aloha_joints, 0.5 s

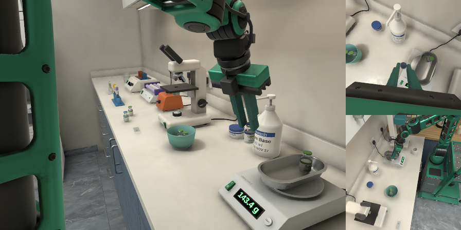R joints -92 2 -59 109 7 45 9, 735 221 185, 38 14 -91, 32 -95 -1, 24. Camera 351 -238 412, 34 88 -32, 93 -37 -4
[-1.614, 0.031, -1.027, 1.910, 0.116, 0.794, 0.165, 0.18]

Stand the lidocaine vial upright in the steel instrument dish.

[-1.474, -0.034, -1.065, 1.979, 0.089, 0.746, 0.003, 0.00]
